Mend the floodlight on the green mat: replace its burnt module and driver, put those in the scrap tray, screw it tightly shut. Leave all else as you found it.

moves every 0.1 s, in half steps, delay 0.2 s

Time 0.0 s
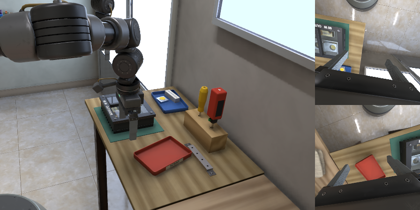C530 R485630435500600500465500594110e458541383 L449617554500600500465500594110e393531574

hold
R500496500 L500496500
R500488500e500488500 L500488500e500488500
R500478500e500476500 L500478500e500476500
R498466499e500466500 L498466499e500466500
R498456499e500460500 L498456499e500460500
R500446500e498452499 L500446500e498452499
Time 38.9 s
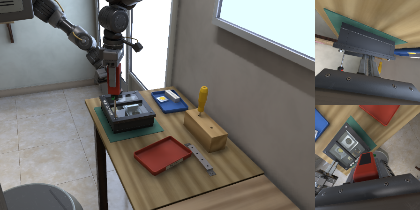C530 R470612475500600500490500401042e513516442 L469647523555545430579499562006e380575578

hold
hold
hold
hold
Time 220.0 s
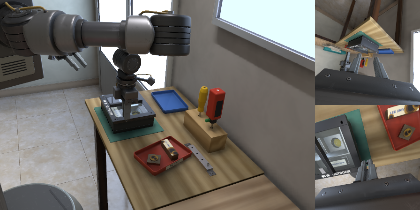C530 R481643469500600500540500408008e511551422 L426629543571557458551500586036e336587621

Re502488505 Le487494490
Re502488505 Le486494488
Re502488505 Le486490488
Re502486505 Le486488488
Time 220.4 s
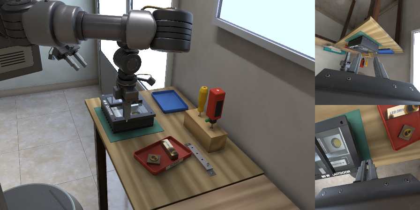C530 R481643469500600500540500408008e512548423 L426629543570557458551500586036e334586619

Re502486505 Le487488486
Re500486504 Le489488487
Re500488504 Le491486488
Re499488502 Le492488491
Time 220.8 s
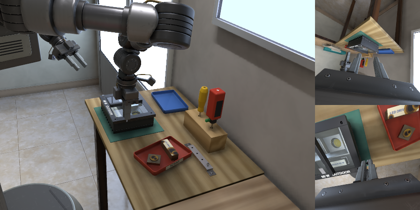C530 R481643469500600500540500408008e512545425 L426629543570557458551500586036e331584617

R500498500e499490502 L500498500e493490492
Re499492502 Le496492495
hold
hold
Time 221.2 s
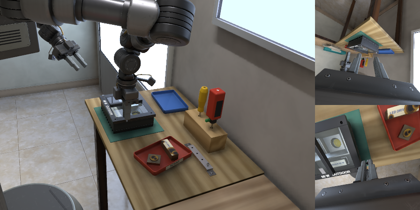C530 R481643469500600500540500408008e512543425 L426629543570557458551500586036e330581615

hold
hold
hold
hold
hold
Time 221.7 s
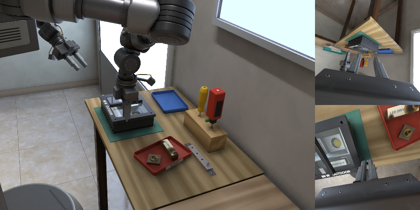C530 R481643469500600500540500408008e512543425 L426629543570557458551500586036e330581615

R471494516
R445488533
R441488536
R457492527
R479496513
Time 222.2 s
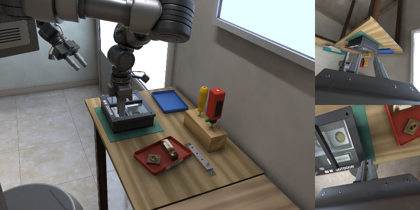C530 R473641473500600500540500408008e513544436 L426629543570557458551500586036e330581615

R492498502
hold
hold
hold
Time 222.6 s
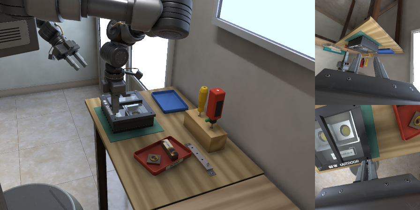C530 R470641475500600500540500408008e513545441 L426629543570557458551500586036e330581615

hold
hold
hold
hold
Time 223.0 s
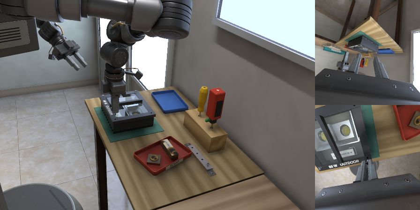C530 R470640475500600500540500408008e513545441 L426629543570557458551500586036e330581615

hold
hold
R500504500505500496500
R500508500508500493500
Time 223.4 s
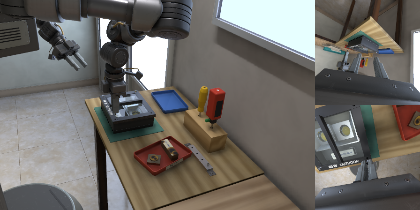C530 R470641475500600500540500408008e513545441 L426629543570557458551500586036e330581615

R498510499508500493500
R498510499508500493500
R497512501508500493500
R499514502508500493500
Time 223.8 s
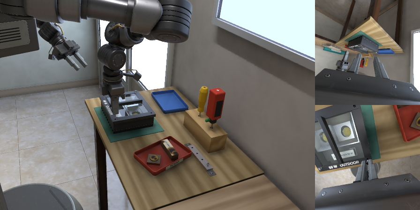C530 R470642475504600505540503408008e512547439 L426629543570557458551500586036e330581615

R500516500
R501516498
hold
hold
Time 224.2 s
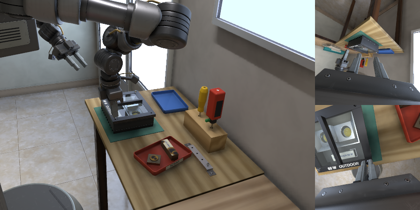C530 R470646475507599509540505408008e512551438 L426629543570557458551500586036e330581615

hold
R499508502
R500514500
R500512500
hold
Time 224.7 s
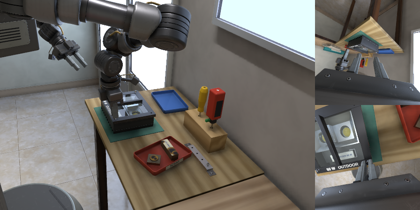C530 R470647475507599509540505408008e512552438 L426629543570557458551500586036e330581615

hold
hold
R503504499
R503502499
R502502501
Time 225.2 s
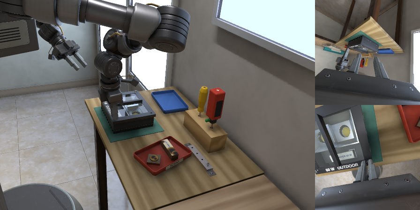C530 R470647475507599509540505408008e512552437 L426629543570557458551500586036e330581615

R501502503
R499502502
R497502501
R497502498
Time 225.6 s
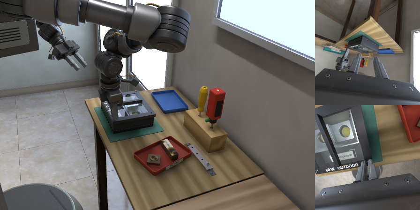C530 R470647475507599509540505408008e512552438 L426629543570557458551500586036e330581615

R497502496
R500502496
R502500497
R503500499
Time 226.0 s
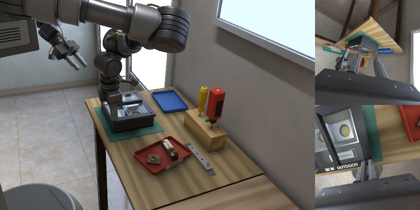C530 R470647475507599509540505408008e512553438 L426629543570557458551500586036e330581615

R504500500
hold
R503500502
hold
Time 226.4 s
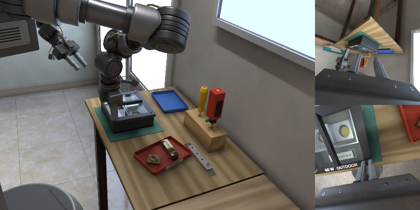C530 R470647475507599509540505408008e512552437 L426629543570557458551500586036e330581615

R501500503
R499502502 L500500500
hold
R500502500
hold
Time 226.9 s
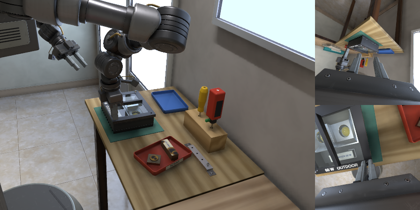C530 R470648475507599509540505408008e511553437 L426629543570557458551500586036e330581615

hold
hold
R500500500500500500512
hold
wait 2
